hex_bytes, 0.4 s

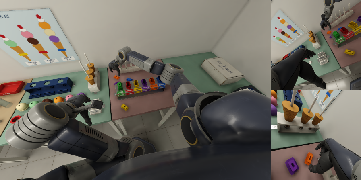R -167 532 548, 1 100 -1, -85 1 53, 38, tips 15 10 124, 15 83 125, 7 44 74, -10 40 66, -22 39 59. L -216 396 159, 0 100 0, 36 0 -93, 96, tips 15 12 123, 21 -106 124, 4 -106 125, -13 -107 122, -28 -104 102. Base. Camera 1421, 0 82 57, 100 0 0

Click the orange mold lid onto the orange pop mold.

7CC8338D27FA7E67AC9A08008008008008008008008008008008008008008008007FF8047FF800800800000800800800800800800800800800800800800800800800800800800
